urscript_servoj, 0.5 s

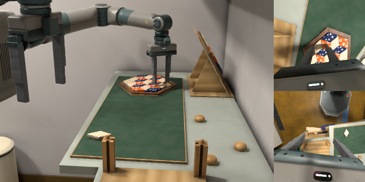R joints 120 46 -92 118 -62 98 -107, 474 -216 263, 0 0 -100, 0 100 0, 128. L joints 114 79 -116 98 -86 87 -30, 510 583 58, 0 0 -100, -74 -67 0, 52. Torso joints 586. Base. Camera 940 -812 500, -35 88 -32, 93 37 0
servoj([2.1017, 0.8069, -1.6045, 2.0518, -1.0802, 1.7064, -1.8685]) # right
rq_move(0) # right
servoj([1.9919, 1.3802, -2.0251, 1.7125, -1.5025, 1.5165, -0.5249]) # left
rq_move(152) # left
set_torso([0.586])
set_base([0.000, 0.000, 0.0000])

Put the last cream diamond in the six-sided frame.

servoj([2.1021, 0.8063, -1.6043, 2.0509, -1.0797, 1.7067, -1.8688]) # right
servoj([1.9573, 1.2945, -1.9828, 1.9602, -1.4881, 1.4948, -0.5193]) # left
set_base([0.000, 0.000, 0.0001])
